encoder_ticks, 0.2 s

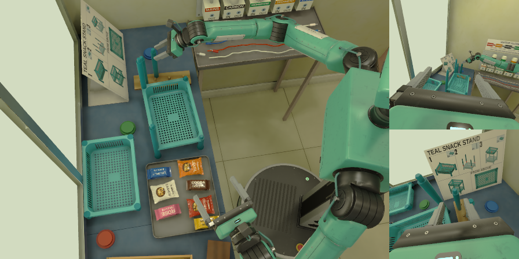R joints 59 40 -52 80 -132 51 20, 838 -285 259, 77 20 -61, 25 -97 -1, 48. L joints 15 40 29 134 -86 70 -16, 476 312 501, 68 -73 -7, -73 -67 -8, 110. Torso joints 763. Base. Camera 498 582 1433, 8 -42 -90, -97 -24 3
2725,2499,1458,2959,550,2632,2271,48,2223,2505,2380,3570,1068,2843,1871,110,763,0,0,2048

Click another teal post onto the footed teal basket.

2713,2528,1463,2968,520,2641,2319,48,2221,2504,2381,3570,1068,2843,1869,110,763,0,0,2048
